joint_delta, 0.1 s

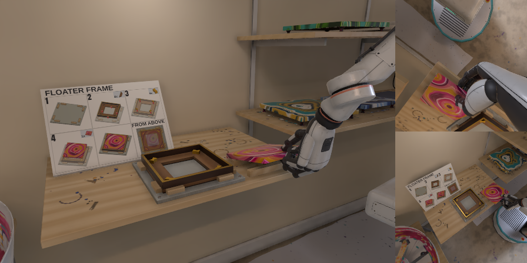R joints -66 -5 136 -56 52 -94, 388 286 912, 93 -5 -37, -37 4 -93, 12, tips 23 55 172, 32 88 176, 8 88 174, -14 59 80, -31 59 73. Torso joints 431. Base. Camera -139 953 1240, 80 -52 -30, -55 -84 -2

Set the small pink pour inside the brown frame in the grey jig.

R458513524389519621488t502521492i499488497m500490497r500502499l500501499 B500500500
